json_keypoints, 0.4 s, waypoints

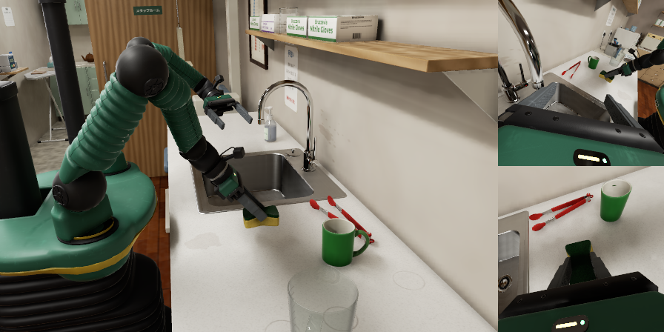R 484 -98 991, 64 -7 -76, -11 -99 0, 42. L 496 322 1136, 38 -83 -40, -91 -42 1, 110. Base. Camera 273 -1043 1499, 18 92 -36, 98 -20 -3
{"right": {"points": [407.3, -89.8, 1082.7, 487.6, -67.8, 990.9, 480.9, -129.0, 991.1]}, "left": {"points": [450.6, 421.5, 1184.9, 437.0, 294.4, 1137.2, 555.0, 348.8, 1135.5]}, "base": [0.0, 0.0, 0.000]}

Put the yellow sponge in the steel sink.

{"right": {"points": [414.2, -54.3, 1084.1, 494.6, -33.5, 992.3, 487.2, -93.4, 992.1]}, "left": {"points": [451.6, 422.2, 1184.3, 437.9, 295.2, 1136.4, 556.0, 349.6, 1134.8]}, "base": [0.9, 0.0, 0.000]}
